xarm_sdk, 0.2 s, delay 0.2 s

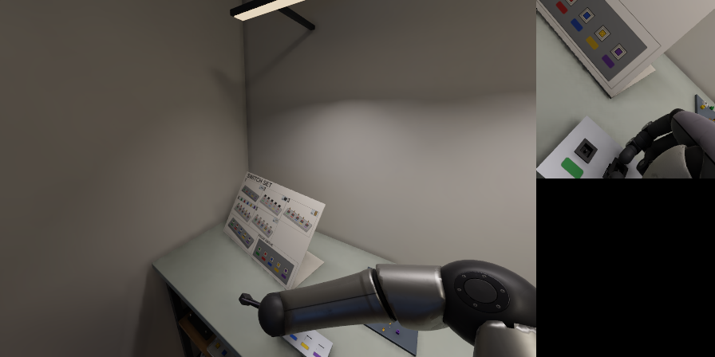R 494 -17 20, 8 11 -99, 81 -58 0, 5, tips 14 25 91, 15 49 92, 5 37 58, -8 34 52. Base. Camera 144 6 563, 93 7 -36, 7 -100 0
arm.set_servo_cartesian([494.2, -17.3, 20.4, -180.0, -8.1, 54.4])
arm.set_gripper_position(48)
arm.move_thumb(14.3, 25.3, 90.6)
arm.move_index(15.2, 48.5, 91.8)
arm.move_middle(5.4, 36.6, 58.2)
arm.move_ring(-8.5, 34.0, 52.2)
base.move(0.0, 0.0, 0.0)

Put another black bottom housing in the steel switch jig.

arm.set_servo_cartesian([494.2, -18.6, 17.6, -180.0, -8.1, 54.3])
arm.set_gripper_position(30)
arm.move_thumb(14.3, 26.2, 90.0)
arm.move_index(15.2, 48.1, 90.8)
arm.move_middle(5.3, 36.5, 58.8)
arm.move_ring(-8.5, 34.0, 52.6)
base.move(0.0, 0.2, 0.0)
